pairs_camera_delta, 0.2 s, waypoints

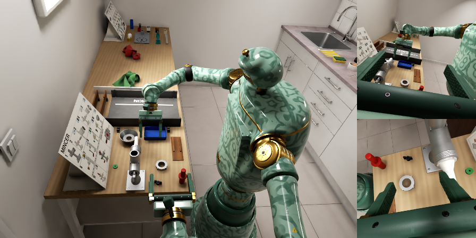R -136 78 1167, 0 100 -1, -99 0 -11, 82. L -25 191 773, -9 -65 75, 99 1 12, 110. Base. Camera 1811, 8 -76 -65

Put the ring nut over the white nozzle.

R: position x=+26 y=+28 z=+0 rotation rx=+12.9 ry=+0.5 rz=+1.8 | L: position x=+0 y=+0 z=+0 | base forward=+0 left=+0 turn_left=+0.0
